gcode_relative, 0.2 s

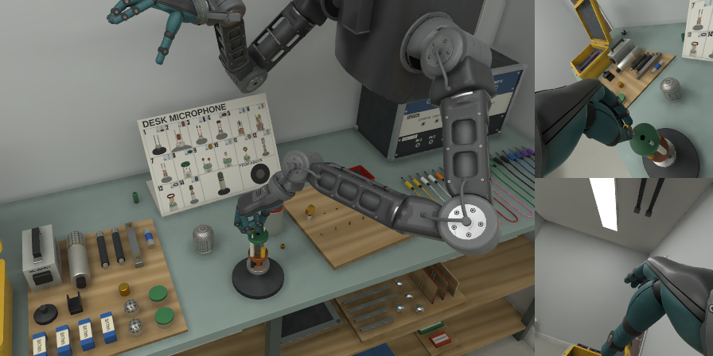R 583 -62 629, 76 30 -57, 61 -7 79, 96, tips 15 -12 123, 21 106 124, 4 106 125, -13 107 122. L 411 123 202, 0 -1 -100, -94 34 -1, 3, tips 15 -39 125, 23 -57 125, 7 -57 126, -10 -43 56. Base. Camera 734 885 1009, -33 -71 -62, -91 41 2

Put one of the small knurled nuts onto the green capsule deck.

T2 G91 G1 X-0.4 Y-0.5 Z-3.7 A0.0 B0.0 C0.0 S0.0
